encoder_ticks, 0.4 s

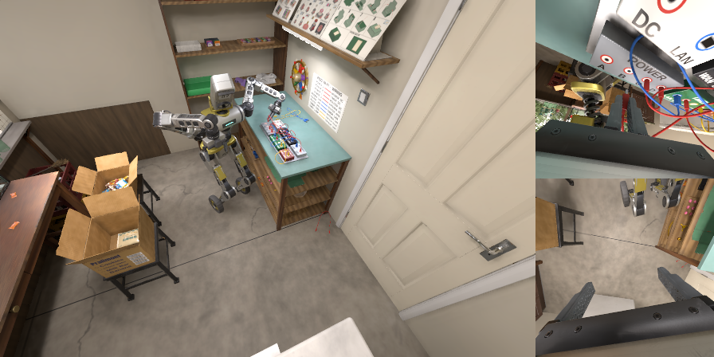R joints -16 135 39 99 -45 96 -147, 370 -283 1110, 0 0 -100, 0 100 0, 110. L joints 69 139 -90 112 140 -97 -122, 86 427 912, -1 -73 -68, 100 -1 0, 10. Torso joints 312. Base. Camera 1193 -726 1882, -47 49 -73, 71 71 2
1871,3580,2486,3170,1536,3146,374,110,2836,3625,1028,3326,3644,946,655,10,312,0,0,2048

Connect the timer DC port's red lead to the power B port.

1871,3580,2486,3170,1535,3146,374,110,2852,3595,952,3311,3614,985,619,1,312,0,0,2048
